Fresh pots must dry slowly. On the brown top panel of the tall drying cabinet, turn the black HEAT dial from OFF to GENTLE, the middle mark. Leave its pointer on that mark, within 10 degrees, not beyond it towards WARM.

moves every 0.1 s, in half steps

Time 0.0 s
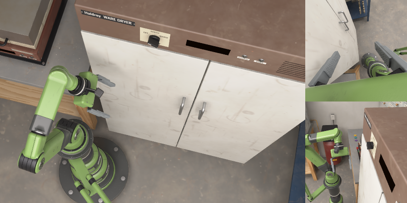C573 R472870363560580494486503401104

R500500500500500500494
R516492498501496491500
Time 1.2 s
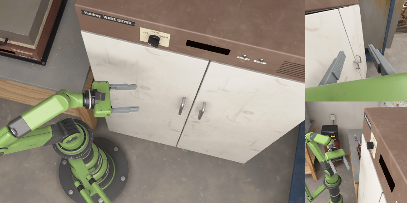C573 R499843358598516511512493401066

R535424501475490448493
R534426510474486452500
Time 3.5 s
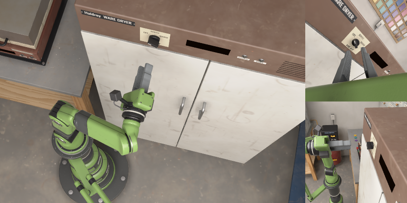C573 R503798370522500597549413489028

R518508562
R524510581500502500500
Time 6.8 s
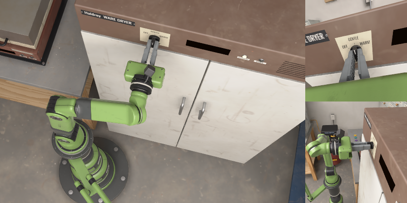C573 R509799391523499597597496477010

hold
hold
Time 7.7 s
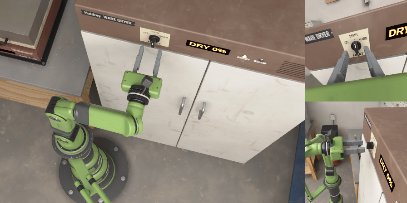C573 R507800381524500597597497476049

R480500422
R483500431
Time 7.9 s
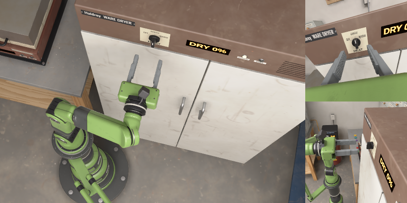C573 R505800374524500597597497476060

R489500457
hold
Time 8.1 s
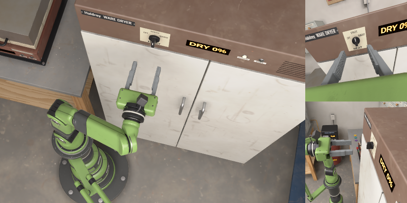C573 R504800370524500597597497476060

hold
hold
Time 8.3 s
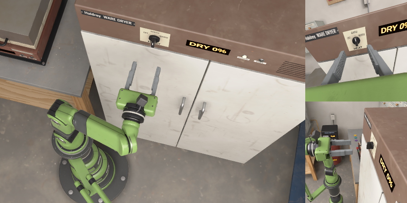C573 R504800370524500597597497476060

hold
hold
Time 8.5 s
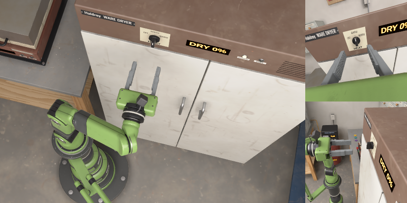C573 R504800370524500597597497476060

hold
hold
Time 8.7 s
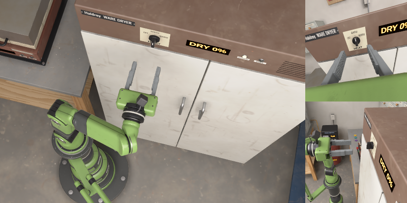C573 R504800370524500597597497476060

hold
hold
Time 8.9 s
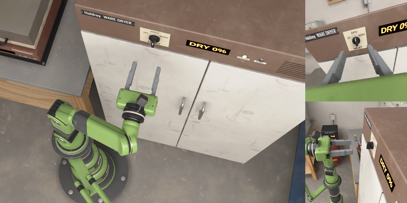C573 R504800370524500597597497476060

done
